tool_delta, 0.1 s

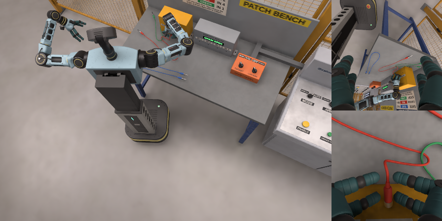R -157 1712 1246, 1 100 2, -87 0 49, 18, tips 19 -18 109, 19 16 109, -19 18 108, -19 -18 108. L -799 1456 1154, 52 85 -1, 2 0 100, 112, tips 19 66 131, 19 -66 131, -19 -66 131, -19 66 131. Base. Camera 2659, -11 94 33, 99 12 0

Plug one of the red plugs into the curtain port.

R503501488500500499511t500496500i500505500m500504501r500496501 L500500500t500500500i500500500m500500500r500500500
